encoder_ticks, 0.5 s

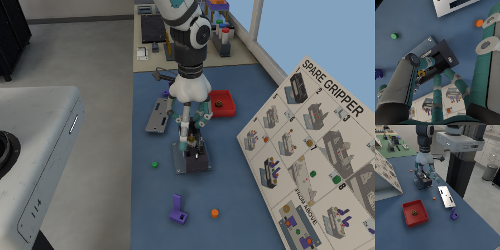R joints -41 28 120 0 32 35, 402 297 97, 0 0 -100, 100 10 0, 28, tips 0 -22 147, 111 -36 131, 13 18 146, -13 18 147, -113 -37 129. Torso joints 760. Camera 364 -261 548, 4 77 -64, 100 -6 0
1584,2368,3409,2050,2413,2446,28,0,-22,147,111,-36,131,13,18,146,-13,18,147,-113,-37,129,760

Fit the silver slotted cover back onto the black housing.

1582,2343,3409,2048,2438,2448,40,0,-29,147,114,-37,128,17,24,146,-17,24,147,-112,-37,130,760
